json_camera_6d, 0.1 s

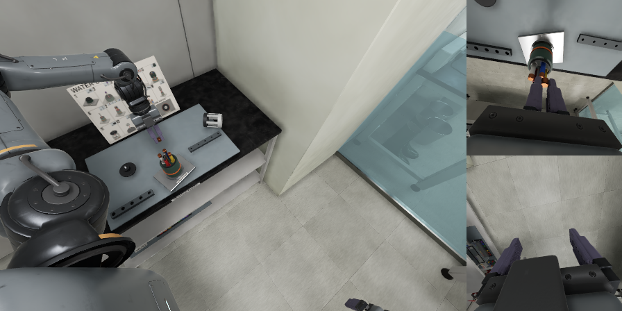R 414 523 605, 0 51 86, 58 70 -42, 94. L -297 -69 756, 20 72 66, 83 -49 29, 13. Base. Head 55 59. Camera 1624, 0 -51 -86
{"right": {"position": [0.414, 0.523, 0.605], "rotation": [0.816, -0.498, 0.294, 0.578, 0.702, -0.415], "gripper": 0.094}, "left": {"position": [-0.297, -0.069, 0.756], "rotation": [-0.530, -0.488, 0.693, 0.825, -0.486, 0.288], "gripper": 0.013}, "base": [0.000, 0.000, 0.000], "head": [0.954, 1.037]}

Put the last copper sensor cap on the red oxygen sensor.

{"right": {"position": [0.414, 0.523, 0.605], "rotation": [0.816, -0.498, 0.294, 0.578, 0.702, -0.415], "gripper": 0.094}, "left": {"position": [-0.288, -0.046, 0.739], "rotation": [-0.402, -0.552, 0.731, 0.903, -0.369, 0.219], "gripper": 0.000}, "base": [0.000, 0.000, 0.000], "head": [0.954, 1.037]}
